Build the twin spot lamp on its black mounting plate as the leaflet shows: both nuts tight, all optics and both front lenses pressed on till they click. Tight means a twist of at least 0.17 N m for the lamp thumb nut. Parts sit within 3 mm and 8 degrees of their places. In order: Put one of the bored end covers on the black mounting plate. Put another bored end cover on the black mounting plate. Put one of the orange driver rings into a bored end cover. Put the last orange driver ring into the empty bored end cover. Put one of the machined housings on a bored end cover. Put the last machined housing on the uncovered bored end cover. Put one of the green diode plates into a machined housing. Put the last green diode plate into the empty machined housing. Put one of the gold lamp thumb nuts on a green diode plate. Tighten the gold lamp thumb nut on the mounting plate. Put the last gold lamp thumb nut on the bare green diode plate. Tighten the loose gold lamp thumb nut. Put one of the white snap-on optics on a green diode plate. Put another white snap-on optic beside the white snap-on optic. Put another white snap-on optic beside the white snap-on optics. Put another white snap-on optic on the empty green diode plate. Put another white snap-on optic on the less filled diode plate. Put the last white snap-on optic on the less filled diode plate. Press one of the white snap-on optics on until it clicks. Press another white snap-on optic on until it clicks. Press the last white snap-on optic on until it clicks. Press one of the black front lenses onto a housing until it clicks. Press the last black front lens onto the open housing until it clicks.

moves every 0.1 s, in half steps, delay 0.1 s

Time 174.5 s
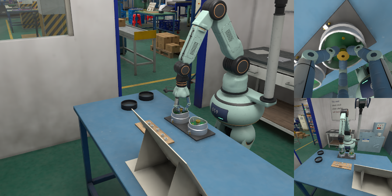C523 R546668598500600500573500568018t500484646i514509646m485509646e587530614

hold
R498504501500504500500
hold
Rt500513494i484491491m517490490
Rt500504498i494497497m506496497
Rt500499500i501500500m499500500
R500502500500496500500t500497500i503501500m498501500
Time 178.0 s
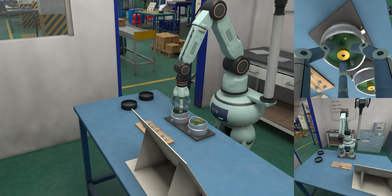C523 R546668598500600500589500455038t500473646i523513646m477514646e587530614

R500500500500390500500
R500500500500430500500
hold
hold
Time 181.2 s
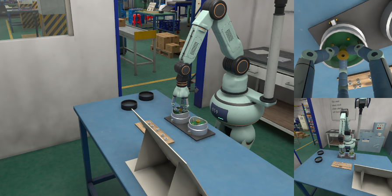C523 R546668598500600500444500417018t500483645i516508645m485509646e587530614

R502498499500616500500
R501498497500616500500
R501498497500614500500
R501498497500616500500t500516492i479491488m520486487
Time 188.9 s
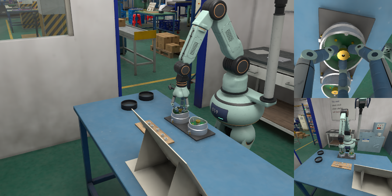C523 R546668598500600500598500518022t500482647i517510647m483510647e587530614

Rt500510494i485491491m514492491
Rt500515492i479488487m520488487
Rt500512494i483490490m516491491
R500498500500516500500i483491491
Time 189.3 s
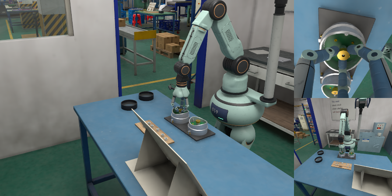C523 R546668598500600500598500518019t500483646i516508646m484508646e587530614

R500498500500542500500
R500500500500570500500i483492491
R500500500500596500500
R501498502500610500500t500513494i481492490m516489490
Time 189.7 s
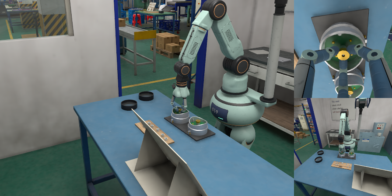C523 R546669598500600500598500479019t500483646i516508646m485510646e587530614

R501498502500616500500t500514493i478491488m518488489
R500500500502618499500t500516492i477489486m520487487
R502500499502616499500i477489486m520487487
R502498499500616500500
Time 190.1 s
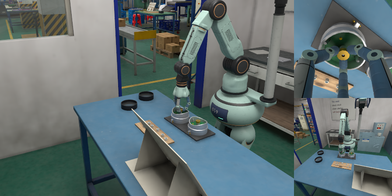C523 R546669598500600500548500412018t500483646i516508646m486509646e587530614

R503498501500616500500
R502500499502614499500
R502500499502616499500
R502498499500616500500
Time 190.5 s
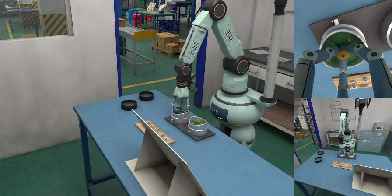C523 R546669598500600500464500407018t500483646i516508646m485509646e587530614

R502498499500614500500
R502500499500618500500
R502500499500616500500
R500498500500616500500
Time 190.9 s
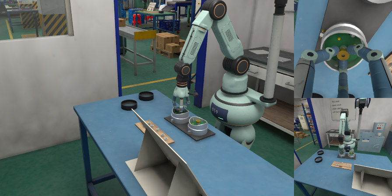C523 R546669598500600500405500468018t500483646i516508646m485509646e587530614

R500498500500616500500i477490487m520486487
R501500497500616500500
R499500498500618500500
R500498500500616500500
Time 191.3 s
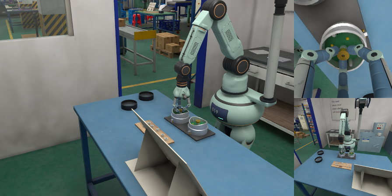C523 R546669598500600500420500561018t500483646i515508646m485509646e587530614

R500498500500616500500
R500500500500616500500
R500500500500616500500
R500498500502616499500
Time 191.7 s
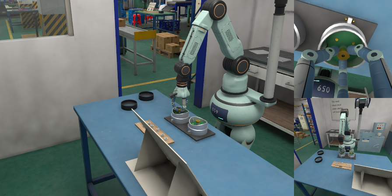C523 R546669598500600500484500599018t500483646i515508646m485508646e587530614

R500498500502618499500
R500500500500616500500
R500498500500616500500
R500498500500590500500
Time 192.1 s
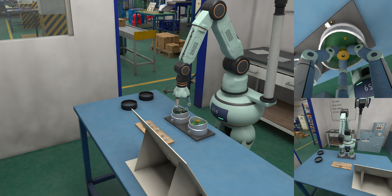C523 R546669598500600500565500576018t500483646i515508646m485508646e587530614

R500500500500544500500
hold
hold
R500498500502496499500t500513494i482492491m516490491
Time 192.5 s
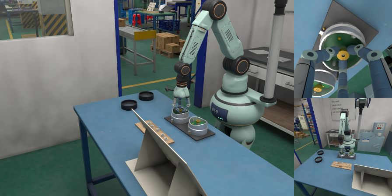C523 R546669598500600500585500552018t500483646i515508646m485508646e587530614

R500498500500492500500t500504498i494497497m506496497
R500500500500484500500t500499500i501500500m499500500
R500500500500468500500t500497500i503501500m497501500
R502500499500432500500t500495500i504502500m496503500
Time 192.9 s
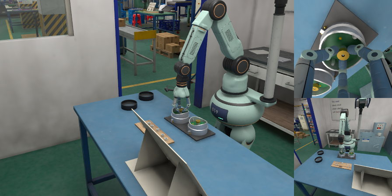C523 R546669598500600500580500560022t500482646i517509647m483509647e587530614

R502500499500400500500t500494500i505503500m496504500
R500500500498386501500
R500500500498382501500i502502500
R500500500500384500500m499500500
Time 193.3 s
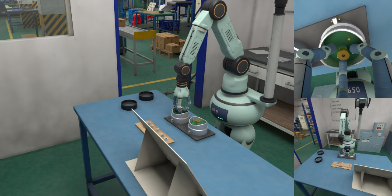C523 R546669598500600500518500598033t500475646i521512647m479512647e587530614

R500500500500382500500
R500500500500380500500
R500500500500382500500
R500500500500382500500
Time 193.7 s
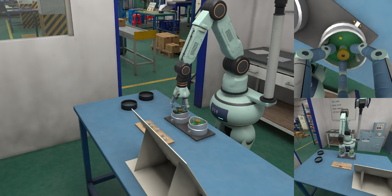C523 R546669598500600500435500576034t500475646i521513647m478512647e587530614

R500500500499384498500
R500500500499384498500
R498500501498382501500
R500500500498382501500
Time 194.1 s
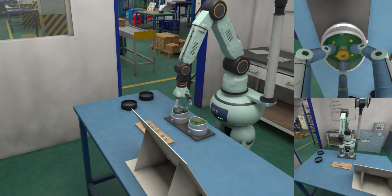C523 R546669598500600500400500498034t500475646i521513647m478512647e587530614

R500500500500382500500
R500500500500382500500
R500500500500382500500
R500500500500382500500
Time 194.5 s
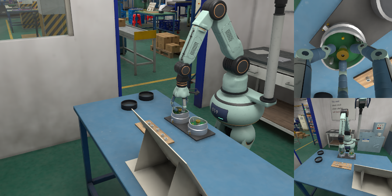C523 R546669598500600500447500415034t500475646i521513647m478512647e587530614

R500500500500382500500
R500500500500382500500
R500500500500382500500
R500500500500382500500
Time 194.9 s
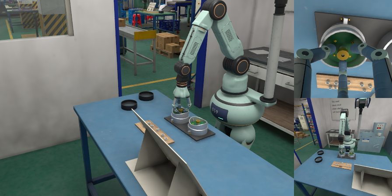C523 R546669598500600500522500402034t500475646i521513647m478512647e587530614

R500500500500380500500
R500500500498382501500
R500500500498384501500
R500500500500382500500
